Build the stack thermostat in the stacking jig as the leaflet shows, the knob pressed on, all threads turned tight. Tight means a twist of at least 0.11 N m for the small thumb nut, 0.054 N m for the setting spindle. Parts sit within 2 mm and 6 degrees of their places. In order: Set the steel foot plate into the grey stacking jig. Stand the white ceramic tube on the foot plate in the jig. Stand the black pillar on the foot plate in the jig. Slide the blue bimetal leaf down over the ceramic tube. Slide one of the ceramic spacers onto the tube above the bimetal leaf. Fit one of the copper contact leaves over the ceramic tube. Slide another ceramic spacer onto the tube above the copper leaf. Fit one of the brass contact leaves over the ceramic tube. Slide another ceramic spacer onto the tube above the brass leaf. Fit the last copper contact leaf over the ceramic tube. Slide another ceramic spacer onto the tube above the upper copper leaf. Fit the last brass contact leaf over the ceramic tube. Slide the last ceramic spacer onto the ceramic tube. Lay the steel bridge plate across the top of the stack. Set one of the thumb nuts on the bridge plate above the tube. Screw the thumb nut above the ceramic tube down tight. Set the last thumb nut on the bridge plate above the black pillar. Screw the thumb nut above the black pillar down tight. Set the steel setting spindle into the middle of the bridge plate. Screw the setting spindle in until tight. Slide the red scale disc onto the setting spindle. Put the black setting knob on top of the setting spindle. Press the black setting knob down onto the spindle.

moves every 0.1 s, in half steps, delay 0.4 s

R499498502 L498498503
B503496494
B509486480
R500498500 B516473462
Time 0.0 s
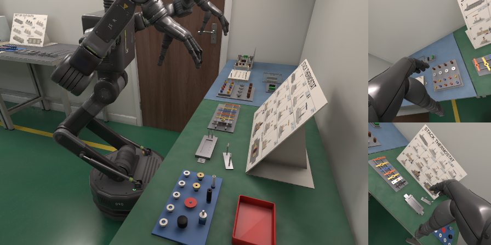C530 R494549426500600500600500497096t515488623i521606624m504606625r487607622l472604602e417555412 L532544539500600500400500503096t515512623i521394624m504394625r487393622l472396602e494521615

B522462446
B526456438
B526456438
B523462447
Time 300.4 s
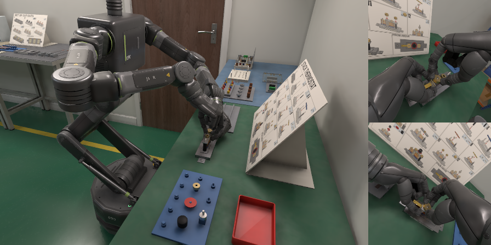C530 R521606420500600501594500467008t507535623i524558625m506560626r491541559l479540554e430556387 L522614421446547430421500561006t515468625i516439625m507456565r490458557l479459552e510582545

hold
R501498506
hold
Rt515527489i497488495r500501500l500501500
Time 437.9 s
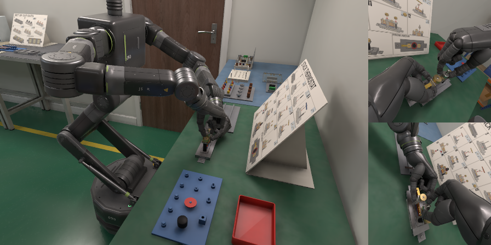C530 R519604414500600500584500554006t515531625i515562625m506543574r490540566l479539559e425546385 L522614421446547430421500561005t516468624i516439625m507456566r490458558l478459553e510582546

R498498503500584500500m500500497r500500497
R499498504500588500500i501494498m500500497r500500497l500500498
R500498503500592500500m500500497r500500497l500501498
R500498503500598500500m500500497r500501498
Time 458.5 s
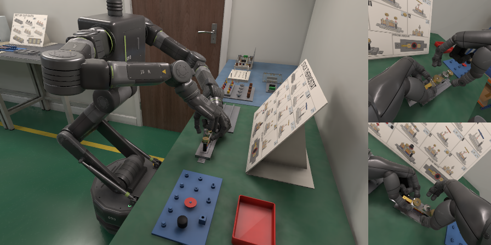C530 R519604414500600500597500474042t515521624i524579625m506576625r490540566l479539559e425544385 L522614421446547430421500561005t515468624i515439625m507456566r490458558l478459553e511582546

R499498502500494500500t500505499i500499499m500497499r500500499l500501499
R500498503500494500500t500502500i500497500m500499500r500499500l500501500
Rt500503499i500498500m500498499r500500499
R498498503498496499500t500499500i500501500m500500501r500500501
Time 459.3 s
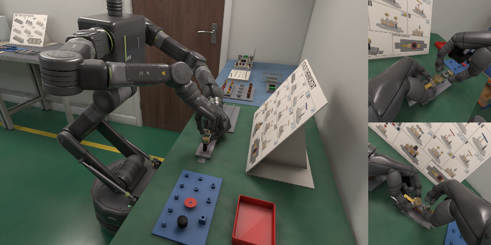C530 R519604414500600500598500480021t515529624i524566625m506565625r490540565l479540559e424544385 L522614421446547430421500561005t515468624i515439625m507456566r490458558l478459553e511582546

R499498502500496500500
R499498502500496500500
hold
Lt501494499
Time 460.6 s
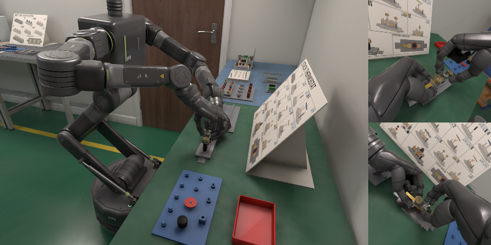C530 R519605413500600500600500494022t515528624i524565625m506565625r490540566l479540559e423545385 L522614421446547430421500561006t516468625i515439625m507456566r490458558l478459553e511582546

Rt500503500i500496500m500496500
Rt500499500i500496500m500496500
R500498503500504500500t500501500i500499500m500499500
R500498503500520500500t501508498i499498499m500497498r500500499
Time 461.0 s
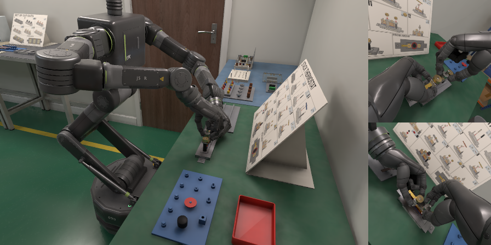C530 R519605414500600500600500506014t515531624i524561625m506560625r490540566l479540559e422544385 L522614421446547430421500561006t516468625i515439625m507456566r490458558l478459553e510582546

R498498503500538500500t501516495i499495498m500495497r500500497l500500497
R499496504498548499500t502519493i498492497m500492496
R499496504498550499500t502517494r500500497
R501496506500552500500m499491496r500500497l501501498
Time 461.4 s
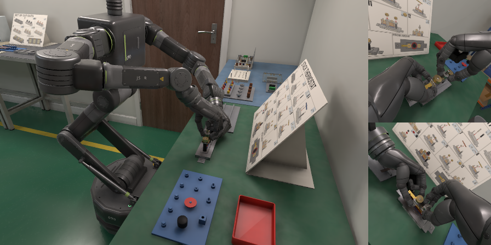C530 R519605414500600500600500501012t515532624i524559625m506559625r490540566l479540559e423544385 L522614421446547430421500561006t516468625i515439625m507456566r490458558l478459553e510582546

R501496506500552500500i499491497r500500497l501501498
R501496506500552500500r500500497l501501498
R502498504500548500500t502517494r500500497l500500498e537496510
R500498503500534500500
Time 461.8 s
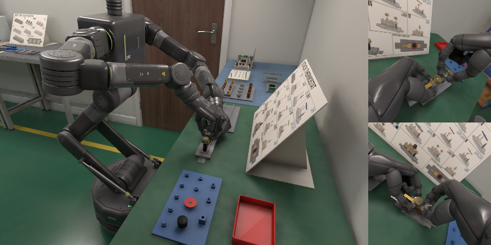C530 R519605414500600500596500474010t515534624i523559625m507559625r490540563l479540556e425544385 L522614421446547430421500561006t516468625i515439625m507456566r490458558l478459553e510582546

Rr500501498l500500498
R499498504
hold
Rt504517494r500501499l500501499
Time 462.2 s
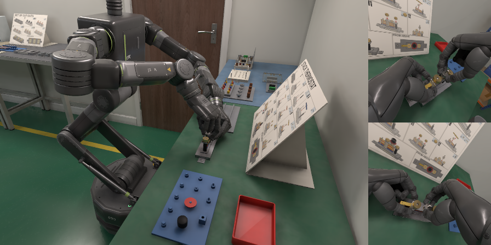C530 R519605414500600500583500444009t514534624i524558625m506558625r490540559l479541553e431545387 L522614421446547430421501561006t516468625i515439625m507456566r490458558l478459553e510582546

Rt502509498i499496499m500496499
R499496504t499500500i500499500m500499500r500499500l500500501
R499494504500478500500t500499500i500501500m500501500r500499501l500499501
R499494502500442500500t500499500i500502500m500502500
R497496500500414500500t501499500i500503500
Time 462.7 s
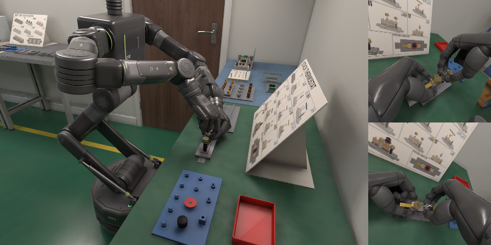C530 R519605414500600500581500441009t514534624i524558625m506558625r490541557l478541552e432544387 L522614421446547430421501561006t516468625i515439625m507456566r490458558l478459553e510582546

R497496498500406500500t500498500i500503500m500502500e451488489
R498498499500418500500t501500500i500496500m500496500r500500508l501498507
R500496500500450497500m500495500
R499498502i500495500m500495500
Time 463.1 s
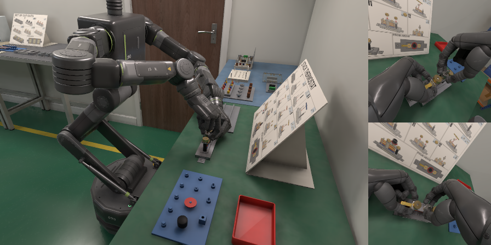C530 R519605414500600500592500461014t514531624i524559625m506561625r491540558l478541552e426544386 L522614421446547430421500561006t516468625i515439625m507456566r490458558l478459553e510582546

R498500503500496500500i499499500m500499500
Rt501509498i499496499m500497498r499500500l500501500
Rt501516495i498493497m500494496r500500497l500500498
R499498502500506500500t502519494i498491496m500491495r500500497l501500497 Lt499494499i501505499
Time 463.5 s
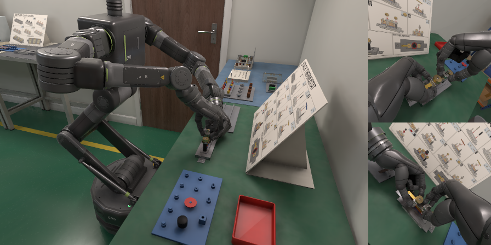C530 R519605414500600500600500505013t515530624i524558626m506558626r491540565l479539559e422543385 L522614421446547430421500561006t516468625i515439625m507456566r490458558l478459553e511582546

R499498502500524500500i498491496r500500497l501500497
R498498503500540500500r500500497l501501497
R499498504498548499500r500500497
R499498504498550499500r500500497l500500498
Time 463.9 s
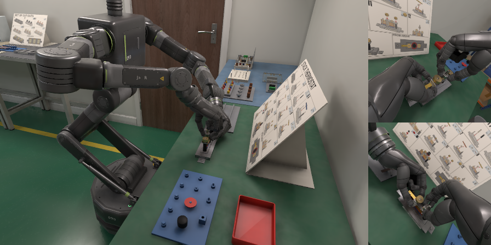C530 R519605414500600500600500505010t515533624i524557625m506558625r490540564l479539558e423543385 L522614421446547430421500561006t516468625i515439625m507456566r490458558l478459553e511582546

R499498504500552500500t502517494r500500497l500500498
R499498504500552500500
R501498506500552500500e536494509
R501498506500546500500r499501498l500501499
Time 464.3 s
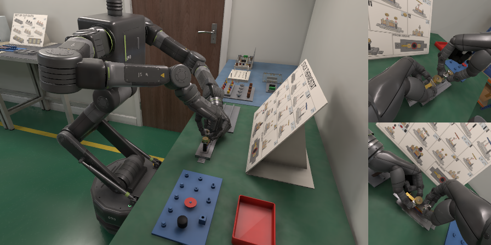C530 R519605414500600500598500480009t515533624i524557625m506557625r490540560l479540555e425543385 L522614421446547430421500561006t515468625i516439625m507456566r490458558l478459553e511582546

R501498506500530500500
hold
Rm499491496r500502499l500501499
hold
